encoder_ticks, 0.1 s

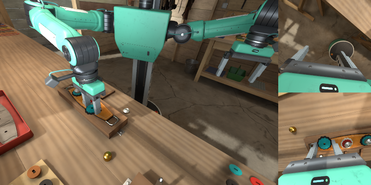R joints 99 16 -99 79 -81 85 -95, 652 -21 95, 0 0 -100, -39 -92 0, 49. L joints 6 106 8 118 110 -94 29, 414 474 217, 0 0 -100, 0 -100 0, 110. Torso joints 569. Base. Camera 938 207 430, -78 -16 -60, -27 96 8
3169,2227,920,2944,1128,3013,966,49,2112,3252,2137,3389,3303,976,2377,110,569,0,0,2048

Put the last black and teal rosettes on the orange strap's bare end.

3169,2241,920,2983,1127,3010,991,44,2112,3251,2137,3389,3302,976,2376,110,569,0,0,2048
